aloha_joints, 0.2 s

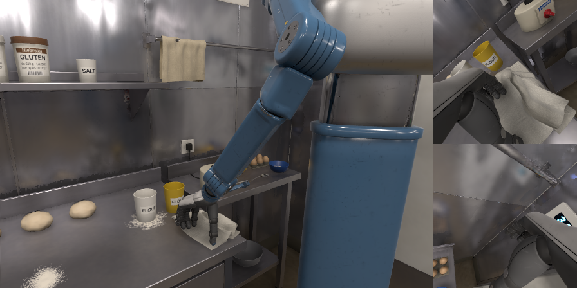R joints 74 12 -75 92 -141 91 -108, 781 105 1455, 0 0 -100, 100 0 0, 136, tips 21 -15 175, 30 148 177, 6 149 178, -18 150 173, -40 147 146. L joints -64 -7 28 92 140 -4 -107, -102 491 902, 0 1 -100, -71 -70 -1, 111, tips 22 -1 177, 30 -133 179, 5 -132 178, -17 -133 172, -39 -135 152. Torso joints 845. Camera -953 330 1446, 96 13 -24, 13 -99 1
[-1.113, -0.117, 0.488, 1.601, 2.437, -0.071, -1.864, 0.81, 0.022, -0.001, 0.177, 0.030, -0.133, 0.179, 0.005, -0.132, 0.178, -0.017, -0.133, 0.172, -0.039, -0.135, 0.152, 1.295, 0.216, -1.313, 1.607, -2.462, 1.588, -1.884, 1.00, 0.021, -0.015, 0.175, 0.030, 0.148, 0.177, 0.006, 0.149, 0.178, -0.018, 0.150, 0.173, -0.040, 0.147, 0.146, 0.845]

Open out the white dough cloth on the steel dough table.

[-1.096, -0.148, 0.471, 1.621, 2.417, -0.058, -1.892, 0.79, 0.025, -0.003, 0.177, 0.030, -0.133, 0.179, 0.006, -0.132, 0.179, -0.017, -0.133, 0.172, -0.039, -0.134, 0.152, 1.295, 0.216, -1.313, 1.606, -2.463, 1.588, -1.884, 1.00, 0.021, -0.015, 0.175, 0.030, 0.148, 0.177, 0.006, 0.149, 0.178, -0.018, 0.150, 0.173, -0.040, 0.147, 0.146, 0.846]
